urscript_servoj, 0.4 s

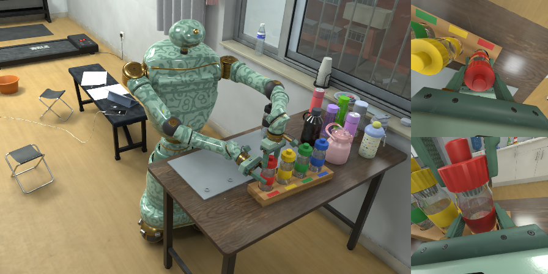R joints 69 -18 -87 44 -20 -39 -73, 651 224 842, 84 50 -21, 51 -86 0, 61. L joints 100 26 -85 58 124 -113 91, 648 223 924, 1 0 -100, 36 -93 0, 59. Torso joints 247. Base. Camera 1729 -513 1840, -78 31 -54, 34 94 6
servoj([1.1972, -0.3090, -1.5258, 0.7715, -0.3505, -0.6829, -1.2798]) # right
rq_move(114) # right
servoj([1.7500, 0.4495, -1.4820, 1.0129, 2.1575, -1.9787, 1.5840]) # left
rq_move(119) # left
set_torso([0.247])
set_base([0.000, 0.000, 0.0000])

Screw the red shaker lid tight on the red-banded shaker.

servoj([1.1989, -0.3079, -1.5255, 0.7728, -0.3444, -0.6807, -1.2840]) # right
rq_move(137) # right
servoj([1.6731, 0.4403, -1.3237, 1.0161, 2.0904, -2.0806, 0.7058]) # left
rq_move(142) # left
